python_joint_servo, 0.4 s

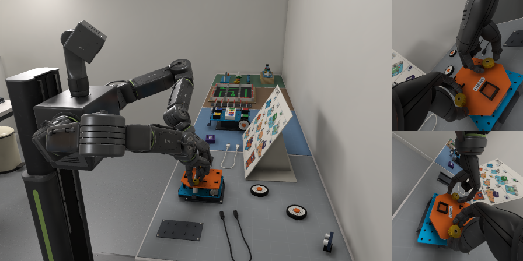R joints 118 39 -126 119 93 -29 12, 449 -51 76, -1 -2 -100, 43 90 -2, 29, tips 12 19 104, 20 60 106, 5 60 105, -8 34 54, -18 33 48. L joints 110 35 -114 129 56 -65 91, 447 53 76, -1 -1 -100, -97 25 0, 28, tips 13 -19 105, 20 -59 105, 6 -60 105, -8 -34 53, -18 -33 47. Torso joints 613. Base. Camera 606 -979 645, -15 91 -38, 99 16 -1
right.servo_j([2.053, 0.673, -2.198, 2.074, 1.631, -0.513, 0.209])
right.gripper.move(0.029)
right.move_thumb(0.012, 0.019, 0.104)
right.move_index(0.020, 0.060, 0.106)
right.move_middle(0.005, 0.060, 0.105)
right.move_ring(-0.008, 0.034, 0.054)
right.move_little(-0.018, 0.033, 0.048)
left.servo_j([1.915, 0.610, -1.993, 2.252, 0.969, -1.138, 1.587])
left.gripper.move(0.028)
left.move_thumb(0.013, -0.019, 0.105)
left.move_index(0.020, -0.059, 0.105)
left.move_middle(0.006, -0.060, 0.105)
left.move_ring(-0.008, -0.034, 0.053)
left.move_little(-0.018, -0.033, 0.047)
torso.move(0.613)
base.move(0.000, 0.000, 0.000)

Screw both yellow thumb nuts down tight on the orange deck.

right.servo_j([1.718, 0.663, -1.813, 1.761, 2.201, -1.009, -1.029])
right.gripper.move(0.024)
right.move_thumb(0.012, 0.022, 0.104)
right.move_index(0.020, 0.057, 0.106)
right.move_middle(0.005, 0.057, 0.105)
right.move_ring(-0.008, 0.034, 0.055)
right.move_little(-0.018, 0.033, 0.049)
left.servo_j([2.099, 0.250, -2.136, 2.110, 1.317, -1.393, 2.358])
left.gripper.move(0.023)
left.move_thumb(0.012, -0.022, 0.105)
left.move_index(0.020, -0.057, 0.106)
left.move_middle(0.006, -0.056, 0.105)
left.move_ring(-0.008, -0.034, 0.055)
left.move_little(-0.018, -0.033, 0.049)
torso.move(0.612)
